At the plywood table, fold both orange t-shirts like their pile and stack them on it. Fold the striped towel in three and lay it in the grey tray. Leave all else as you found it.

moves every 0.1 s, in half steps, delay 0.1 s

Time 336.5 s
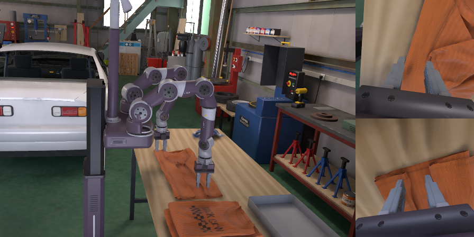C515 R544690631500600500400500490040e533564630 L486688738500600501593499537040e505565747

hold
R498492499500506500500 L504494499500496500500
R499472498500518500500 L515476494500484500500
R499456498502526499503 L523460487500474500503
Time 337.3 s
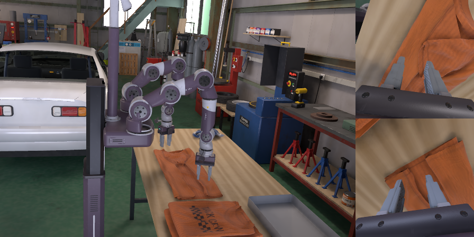C515 R544680631500600501401500515043e532554630 L494678735500600501580499560040e502552738

R505458494500532500500 L546470485498470501500
R505472496500530500500 L549476482498470501500
R507478496500530500503 L553480482499470498500
R507486496500526500500 L546488485499476498500
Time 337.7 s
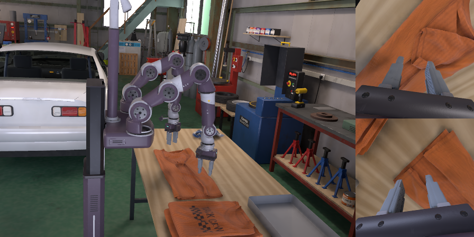C515 R545672630500600500408500539043e527547629 L504672732500600501564499577044e499545731

R504492499500514500500e498498499 L522494491500486500500e512498492
L506496498e510498497
Le502500501
R498498501500504500500 L506498500500498500500
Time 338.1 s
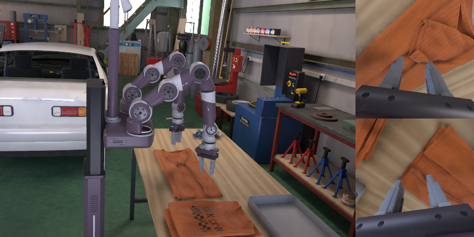C515 R546671630500600500412500547046e526546629 L509671730500600501557499582044e501544728

R499498498500508500500 L513498494498494499500
R501498498500508500500 L516498491498492501500
R499498498500506500500 L511498495500494500500
hold
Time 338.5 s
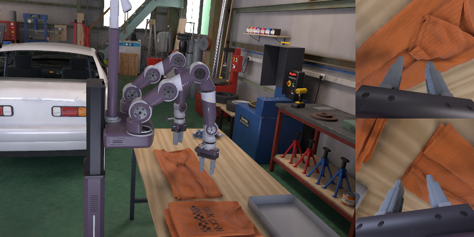C515 R547671629500600500414500551046e527546629 L512671729500600500553500585044e501544727

R498498501 L501498502
hold
hold
R498498501 L498498501500500500500
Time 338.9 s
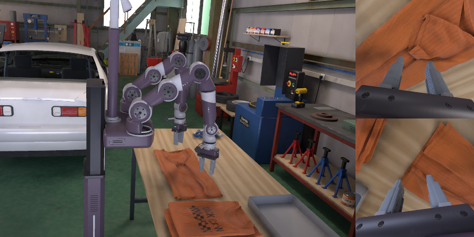C515 R547671629500600500415500552046e526546629 L512671729500600500553500585044e502544727

B500500495
B499499485
B498498472
B498498460
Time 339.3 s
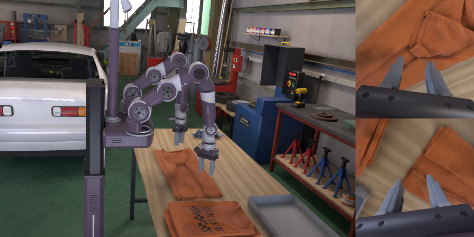C515 R545671626500600500416500555046e526546627 L514671727500600499555500583044e503544726

B497498449
L498500499 B497497440
B496496434
B496496428
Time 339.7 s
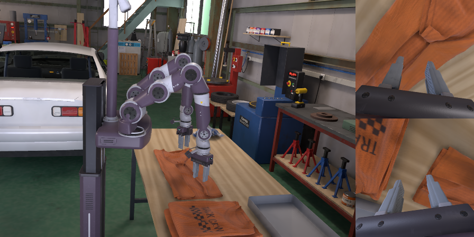C515 R536671607500600500426500568046e517546613 L522671712500600500568500573044e510544714

B496496425
B496496424
B496497426
B496497430
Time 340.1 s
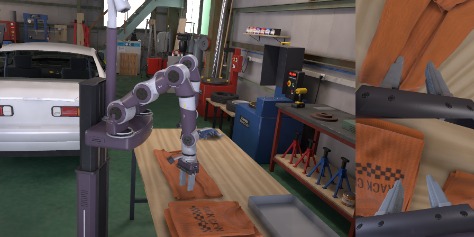C515 R518671584500600500444500583046e501546594 L528671689500600500583500556044e517544694

B496497436
B497497444
B497497454
B498498465
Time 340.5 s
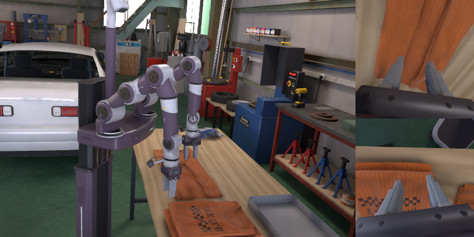C515 R499671569500600500460500592046e484546581 L528671670500600500592500539044e519544677

B499499477
B500500489
hold
hold
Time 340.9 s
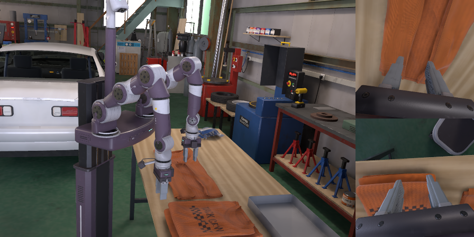C515 R493671565500600500466500594046e477546577 L528671664500600500594500534044e519544669

hold
hold
R502498514 L505498494500492500500
R507498531500502500500 L512500490500484500500
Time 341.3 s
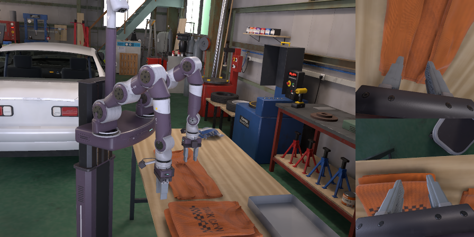C515 R493671565500600500465500594046e477546577 L529671664500600499594500535044e519544670

R511500545500504500500 L519502488500478500500
R513502551500504500500 L525502485500474500500
R513502552500504500500 L526502482502472499500
R513502552502504499500 L527502480502470499500
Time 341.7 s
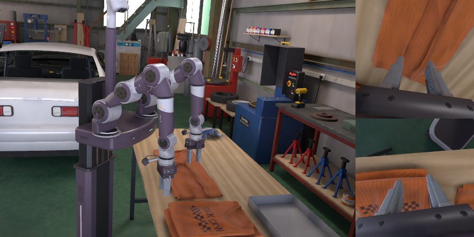C515 R496671575500600499468500595046e480546583 L533672661500600499586500551044e520545669

R513504551502504499500 L525502478500470500500
R513506551500504500500 L525504478498470501500
R512506549499504498500 L525506480498472501500
R514506548501504498500 L525506480500472500500
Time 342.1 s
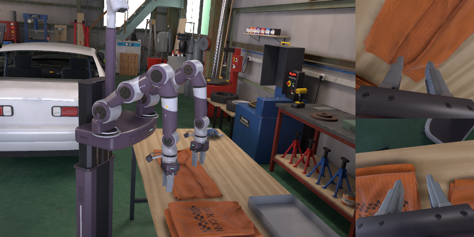C515 R500672586500600499471500596046e485547591 L539673656500600500573500569044e521548667

R513508546502504499500 L523506479499470498500
R513508544500504500500 L523508479499472498500
R514508542500504500500 L523508479500472500500
R514510542502504499500 L523510479500472500500
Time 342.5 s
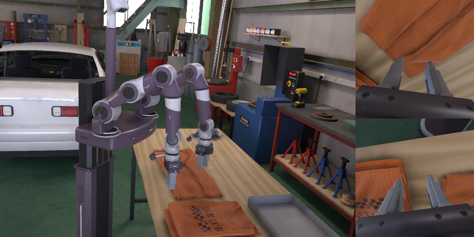C515 R503674595500600500474500597046e488548598 L545675651500600500556500583044e523551665

R514512540502504499500 L525510478500472500500
R513510538500504500500 L523510479500472500500
R515512537500504500500 L523510479499472498500
R515514537 L525512478499470498500
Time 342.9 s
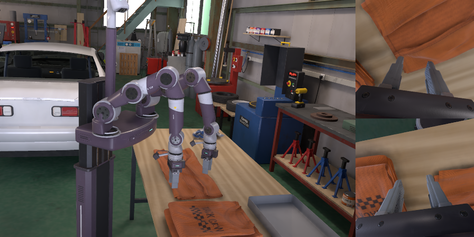C515 R506677604500600500477500597046e492551605 L551677646500600501537500593044e524556663

R514516535504502499500 L523518479502470499500
R514522533 L523522479502472499500
R514528533504500501500 L523526479504474499500
R516532533504498501500 L521532477504472499500
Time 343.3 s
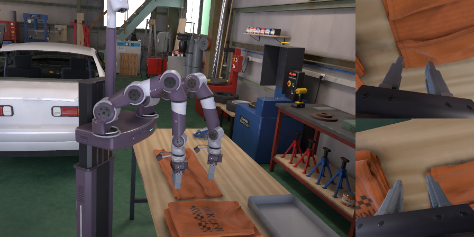C515 R510682611500600502478498598046e495555611 L556682642499600502515498599044e526563660

R517534530504500501500 L521536477504472499500
R515538529504500501500 L521540479504472499500
R514542527506500500500 L521542477504472499500
R516542527 L521542477502474499500
